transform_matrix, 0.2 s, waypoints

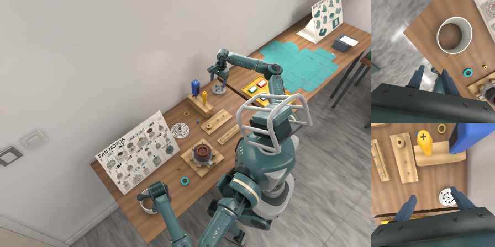R 498 -408 976, 2 12 -99, 99 -16 0, 84. L 320 414 961, 0 0 -100, 39 -92 0, 43. Base. Camera -11 625 2147, 35 -46 -82, -83 -56 -4
right matrix: 0.162 0.987 0.019 0.498 0.979 -0.163 0.120 -0.408 0.122 -0.001 -0.993 0.976; gripper: 0.084
left matrix: 0.922 0.388 -0.001 0.320 0.388 -0.922 0.001 0.414 0.000 -0.001 -1.000 0.961; gripper: 0.043
base: 0.000 0.000 0.000

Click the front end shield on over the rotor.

right matrix: 0.181 0.983 0.016 0.519 0.981 -0.181 0.062 -0.464 0.064 0.005 -0.998 0.947
left matrix: 0.922 0.388 -0.002 0.320 0.388 -0.922 0.001 0.414 -0.001 -0.002 -1.000 0.961
